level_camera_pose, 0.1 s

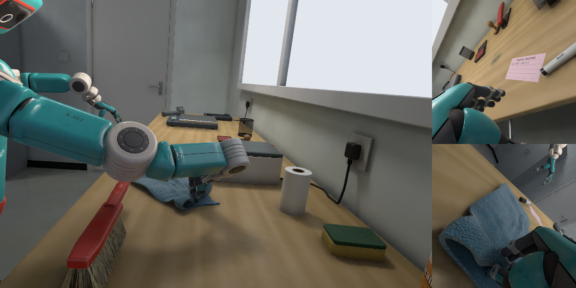R -27 273 602, -10 99 13, -66 -17 73, 1, tips 10 20 81, 14 33 83, 3 31 82, -8 29 79, -16 29 72. L -357 184 936, 4 100 4, -81 6 -59, 63, tips 10 8 81, 14 -68 82, 3 -70 83, -9 -70 81, -18 -67 68. Camera 287, 2 22 97, 100 -9 0
R493568400490599513434483573001t500500500i500500500m500500500r500500500l500500500 L411546484504600504419506441063t500500500i500500500m500500500r500500500l500500500

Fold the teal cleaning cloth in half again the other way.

R493568401489599513434484573000t508539470i496475482m502485492r501496498l500501500 Lt500499500i500499500
